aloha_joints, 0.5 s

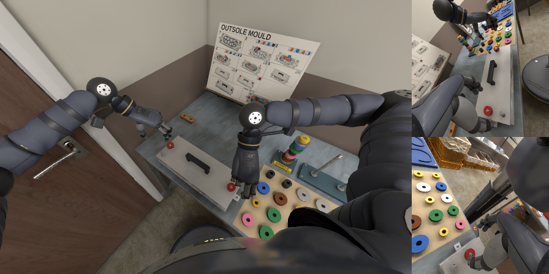R joints 85 59 -98 131 117 -82 -92, 262 -187 166, 1 0 -100, -94 33 -1, 65, tips 14 7 125, 24 87 125, 7 87 125, -10 40 64, -21 39 58. L joints 71 37 -69 92 105 -78 -55, 499 83 193, 0 0 -100, 27 96 0, 65, tips 15 -7 125, 24 -86 125, 6 -86 125, -10 -40 66, -21 -39 60. Torso joints 725. Base. Head -14 52. Camera 123 -19 630, 60 -15 -79, -25 -97 0
[1.238, 0.639, -1.205, 1.601, 1.832, -1.354, -0.966, 0.67, 0.015, -0.007, 0.125, 0.024, -0.086, 0.125, 0.006, -0.086, 0.125, -0.010, -0.040, 0.066, -0.021, -0.039, 0.060, 1.485, 1.024, -1.715, 2.294, 2.033, -1.428, -1.607, 0.68, 0.014, 0.007, 0.125, 0.024, 0.087, 0.125, 0.007, 0.087, 0.125, -0.010, 0.040, 0.064, -0.021, 0.039, 0.058, 0.725, 0.000, 0.000, 0.000, -0.248, 0.908]

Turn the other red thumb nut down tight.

[1.240, 0.639, -1.204, 1.603, 1.833, -1.355, -0.964, 0.68, 0.015, -0.007, 0.125, 0.024, -0.087, 0.125, 0.006, -0.087, 0.125, -0.010, -0.040, 0.066, -0.021, -0.040, 0.059, 1.547, 1.003, -1.685, 2.332, 2.101, -1.582, -1.733, 0.68, 0.015, 0.007, 0.125, 0.024, 0.087, 0.125, 0.006, 0.086, 0.125, -0.010, 0.040, 0.066, -0.021, 0.039, 0.060, 0.725, 0.000, 0.000, 0.000, -0.247, 0.908]
